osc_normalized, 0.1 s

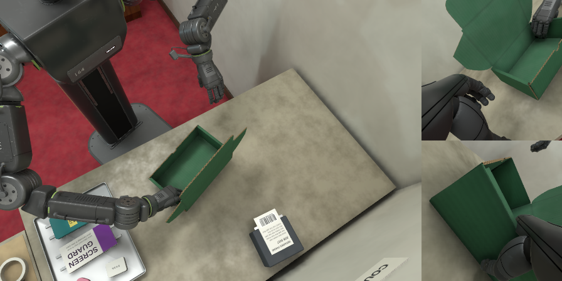R 552 -124 21, 34 17 -93, -4 99 17, 5, tips 11 30 104, 17 48 104, 4 49 104, -11 49 102, -23 50 92. L 407 186 174, 0 0 -100, -95 30 0, 60, tips 13 -3 105, 18 -76 106, 3 -76 105, -11 -76 102, -23 -75 91. Base. Camera 743 -196 950, -25 31 -92, 74 67 3

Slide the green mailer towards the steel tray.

[0.000, 0.000, 0.000, 0.000, 0.000, 0.000, 1.00, 0.000, 0.000, 0.000, 0.000, 0.000, 0.000, 0.000, 0.000, 0.000, 0.000, 0.000, 0.000, 0.000, 0.000, 0.000, 0.000, 0.000, 0.000, 0.000, 0.000, 0.000, -0.50, 0.000, 0.000, 0.000, 0.000, 0.000, 0.000, 0.000, 0.000, 0.000, 0.000, 0.000, 0.000, 0.000, 0.000, 0.000, -0.061, -0.066, -0.050]
